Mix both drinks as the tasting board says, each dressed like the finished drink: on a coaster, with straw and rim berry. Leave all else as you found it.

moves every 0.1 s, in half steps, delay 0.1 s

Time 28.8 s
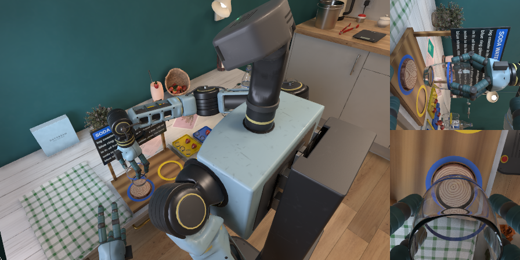C542 R439670391501600500577499437061t519463631i519539631m481538631r481462631e509618422 L434666337472507596503400508112t519566631i519434631m481434631r481566631e526657286

hold
hold
hold
hold
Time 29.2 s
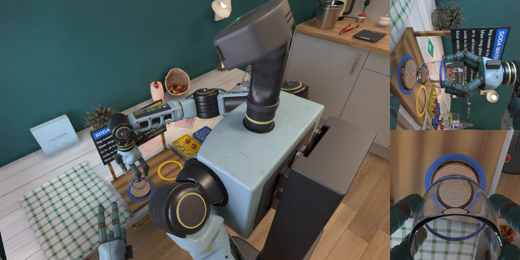C542 R439673391500600500578500437061t519463631i519539631m481538631r481462631e509619421 L434666337472507596503400508112t519566631i519434631m481434631r481566631e526657286

hold
hold
R506496501
hold
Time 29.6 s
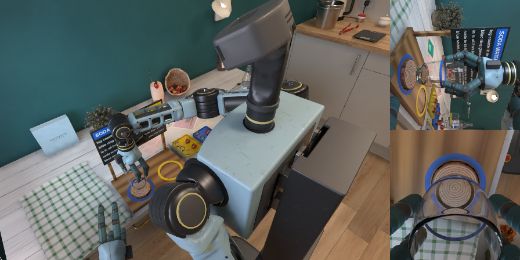C542 R439673391500600500578500437061t519463631i519539631m481538631r481462631e509619421 L434666337472507596503400508112t519566631i519434631m481434631r481566631e526657286

Ri501467493m501469493r501530493
Ri501467493m501469493r501530493
R503498501i501467493m501469493r501530493
Ri501467493m501469493r501530493
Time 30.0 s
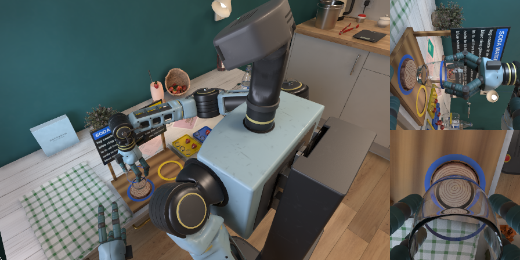C542 R439673391500600500578500437061t519463631i519539631m481538631r481462631e509619421 L434666337472507596503400508112t519566631i519434631m481434631r481566631e526657286

R503500501i501467493m501469493r501530493
R503508501i501467493m501469493r501530493
R503518501i501467493m501469493r501530493
R503522501i501467493m501469493r501530493
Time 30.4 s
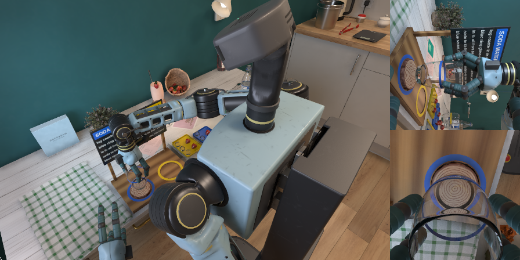C542 R439674391500600500578500437061t519462631i519539631m481538631r481462631e509620421 L434666337472507596503400508112t519566631i519434631m481434631r481566631e526657286

R503520501i501467493m501469493r501530493
R503516501i501467493m501469493r501530493
R503512498i502467493m502469493r502530493
R503506498i502467493m502469493r502530493
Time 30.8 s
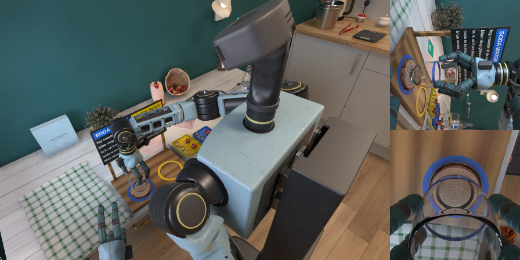C542 R439678391500600500578500437061t519462631i519539631m481538631r481462631e510621421 L434666337472507596503400508112t519566631i519434631m481434631r481566631e526657286

Rt499520497i502467493m502469493r502530493
R503498501i502467493m502469493r502530493
Ri502468493m502469493r502530493
Ri502468493m502469493r502530493
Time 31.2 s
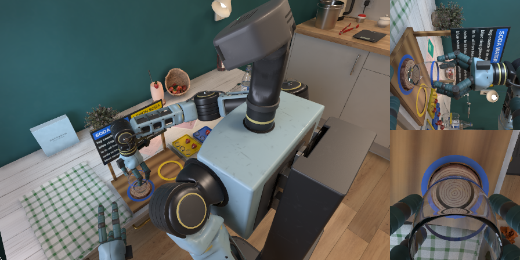C542 R439679391500600500578500437061t519462631i519539631m481538631r481462631e510622420 L434666337472507596503400508112t519566631i519434631m481434631r481566631e526657286

R503500501t499515498i501475496m501477496r501523496
Rt500505499i500491499m500492499r500508499
Rt500499500i500501500m500501500r500499500
Rt500497500i500503500m500503500r500497500
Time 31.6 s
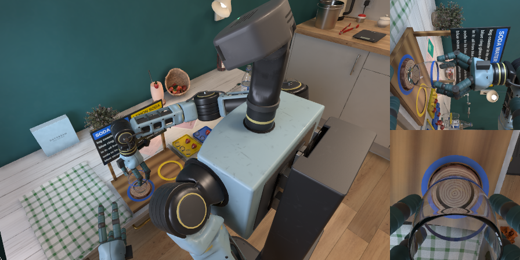C542 R439679391500600500578500437063t519461631i519540631m481539631r481461631e510622420 L434666337472507596503400508112t519566631i519434631m481434631r481566631e526657286

Rt500495500i500505500m500505500r500495500
Rt500486500i500513500m500513500r500487500
hold
Rt499493500i500506500m500508500r500492500
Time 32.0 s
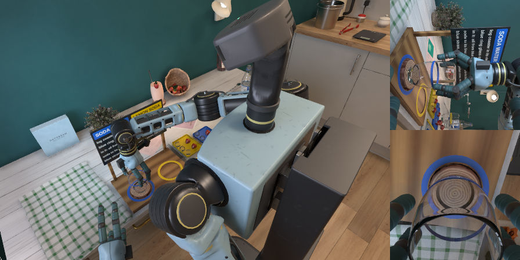C542 R439679391500600500578500437081t519452631i519548631m481547631r481453631e510622420 L434666337472507596503400508112t519566631i519434631m481434631r481566631e526657286

Rm500502500
hold
R503494501
R503474501
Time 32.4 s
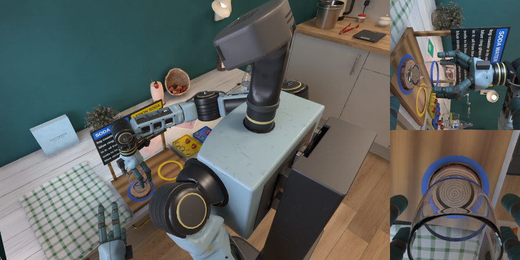C542 R439679391500600500578500437088t518448631i519552631m481552631r481448631e510622420 L434666337472507596503400508112t519566631i519434631m481434631r481566631e526657286

R503448501
R508412504
R518390512500496500500t500507500i500495500m500494500r500506500
R535408527502478506500t500513500i500489500m500488500r500512500
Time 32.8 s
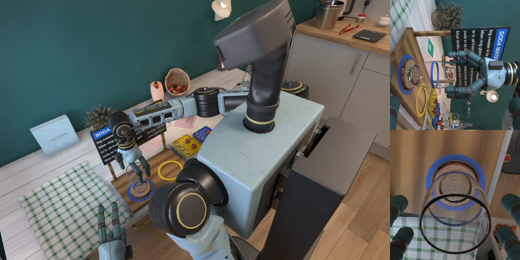C542 R439669391500600500578500437088t518448631i519552631m481552631r481448631e509619422 L434666337472507596503400508112t519566631i519434631m481434631r481566631e526657286

R555444542502454511500t500513500i500489500
R576476562504434517500t500513500i500489500m500489500r500511500e571516604
R595488576505422518500t500512500i500489500m500488500r500512500
R605492583506416520500t500512500i500488500m500488500r500512500
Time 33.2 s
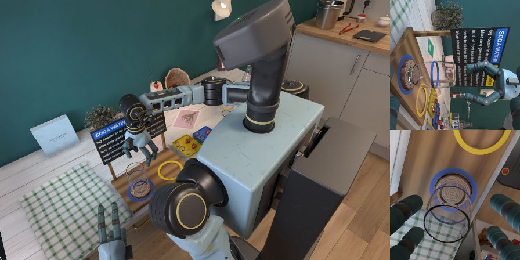C542 R448659399492600501591508460060t518464631i519540631m481539631r481461631e516616435 L434666337472507596503400508112t519566631i519434631m481434631r481566631e526657286

R609494586506414520500t500511500i500488500m500488500r500512500
R604498586506414520500t500505500i500488500m500490500r500511500
R601502588505414518500t500504500i500495500m500494500r500506500
R599508592505414518500t500501500m500498499r500502499
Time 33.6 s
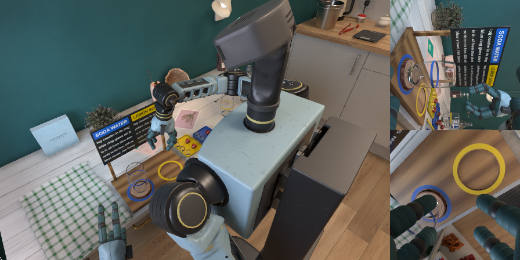C542 R465658414479598498597521510035t518475631i519526631m481526631r481474631e537618454 L434666337472507596503400508112t519566631i519434631m481434631r481566631e526657285

R594514596506416520500t500507499i500491498m500491498r500508498
R588522595515418522500t501500500i500498499m500499499r500501499
R583528594522420526500t500505499i500490498m500491498r500510498
R576534594528422527500t500498501i500502501m500502501r500498501
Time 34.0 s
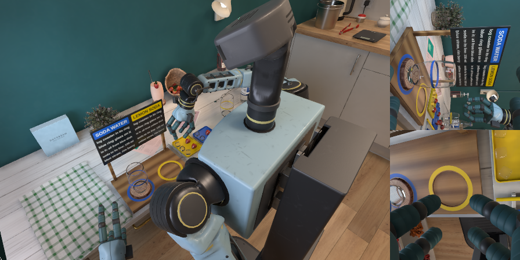C542 R481661430470595490577531556027t519479631i519522630m481521630r481479630e565618462 L434666337472507596503400508112t519566631i519434631m481434631r481566631e526657286

R571540594531424527500i500502501
R566546598532424529500
R565550599530424530500
R562554603531424532500
